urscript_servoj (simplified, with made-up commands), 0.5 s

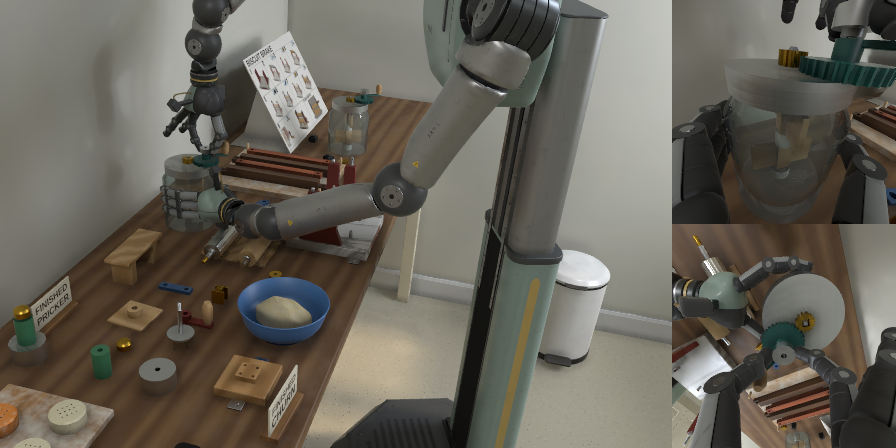R joints 104 22 -129 85 -58 15 -166, 592 -178 194, 1 -1 -100, 75 -66 1, 22, tips 0 -21 145, 23 102 130, 0 18 147, -23 100 132. L joints 20 -5 -30 49 -24 17 88, 627 -166 86, 61 -79 -9, -79 -61 1, 114, tips 0 67 146, 23 -64 147, 0 -65 147, -23 -65 147. Torso joints 925. Base. Camera 475 1311 792, -11 -88 -47, -99 10 6
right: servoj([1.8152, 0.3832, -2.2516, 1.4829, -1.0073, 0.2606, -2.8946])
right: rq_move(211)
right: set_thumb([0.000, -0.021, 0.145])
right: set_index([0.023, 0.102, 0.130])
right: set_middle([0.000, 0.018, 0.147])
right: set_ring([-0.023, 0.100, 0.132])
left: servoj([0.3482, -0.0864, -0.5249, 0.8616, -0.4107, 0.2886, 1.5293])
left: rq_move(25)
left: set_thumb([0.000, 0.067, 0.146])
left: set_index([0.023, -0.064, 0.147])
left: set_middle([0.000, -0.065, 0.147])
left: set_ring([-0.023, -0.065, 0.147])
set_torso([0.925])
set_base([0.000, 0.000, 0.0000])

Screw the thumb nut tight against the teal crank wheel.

right: servoj([1.7122, 0.4335, -2.0713, 1.4487, -1.1539, 0.1649, -2.0447])
right: rq_move(246)
right: set_thumb([0.000, -0.004, 0.137])
right: set_index([0.023, 0.090, 0.139])
right: set_middle([0.000, -0.010, 0.133])
right: set_ring([-0.023, 0.090, 0.139])
left: servoj([0.3480, -0.0862, -0.5250, 0.8615, -0.4106, 0.2896, 1.5290])
left: rq_move(54)
left: set_thumb([0.000, 0.042, 0.149])
left: set_index([0.023, -0.050, 0.149])
left: set_middle([0.000, -0.052, 0.149])
left: set_ring([-0.023, -0.054, 0.149])
